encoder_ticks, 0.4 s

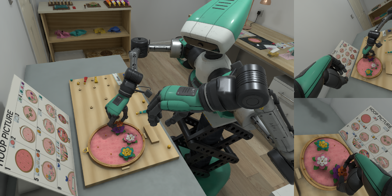R joints 103 18 -86 97 63 -67 48, 533 109 875, 0 0 -100, 81 59 0, 15, tips 17 25 107, 17 66 109, 7 45 62, -10 43 56, -22 42 51. L joints 88 88 -26 99 117 -88 -15, 440 383 1156, 20 -16 -97, -77 59 -26, 12, tips 15 -33 125, 21 -60 125, 4 -60 126, -12 -61 122, -28 -63 109. Torso joints 149. Base. Camera 583 724 1504, -21 -76 -61, -97 22 6
3226,2251,1064,3157,2762,1288,2596,15,17,25,107,17,66,109,7,45,62,-10,43,56,-22,42,51,3051,3054,1754,3173,3385,1049,1873,12,15,-33,125,21,-60,125,4,-60,126,-12,-61,122,-28,-63,109,149,0,0,2048

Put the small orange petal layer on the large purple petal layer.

3217,2247,1057,3153,2747,1293,2606,0,17,30,104,19,59,106,7,45,62,-10,43,56,-21,41,51,3051,3054,1754,3173,3386,1049,1873,12,15,-33,125,21,-60,126,4,-60,126,-12,-61,122,-27,-63,109,149,0,0,2048
